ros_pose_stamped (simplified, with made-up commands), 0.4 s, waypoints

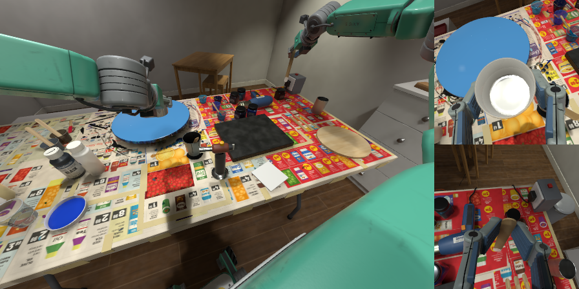R 655 -763 300, 65 -41 -65, -53 -85 0, 17. L 579 -81 249, 76 -26 -60, -33 -94 -1, 58. Base. Head -29 44. Camera 116 -45 484, 63 -34 -70, -48 -88 0
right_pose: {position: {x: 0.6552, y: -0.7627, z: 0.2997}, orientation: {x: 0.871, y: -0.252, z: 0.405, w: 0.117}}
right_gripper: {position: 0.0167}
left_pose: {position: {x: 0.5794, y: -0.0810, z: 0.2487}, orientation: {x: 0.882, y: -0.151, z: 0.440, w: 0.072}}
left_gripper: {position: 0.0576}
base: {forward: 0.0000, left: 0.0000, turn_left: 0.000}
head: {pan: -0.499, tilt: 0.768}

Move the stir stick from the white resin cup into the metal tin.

right_pose: {position: {x: 0.6550, y: -0.7620, z: 0.3007}, orientation: {x: 0.871, y: -0.252, z: 0.405, w: 0.118}}
right_gripper: {position: 0.0005}
left_pose: {position: {x: 0.5792, y: -0.0799, z: 0.2490}, orientation: {x: 0.882, y: -0.150, z: 0.441, w: 0.073}}
left_gripper: {position: 0.0546}
base: {forward: -0.0430, left: -0.0968, turn_left: -0.016}
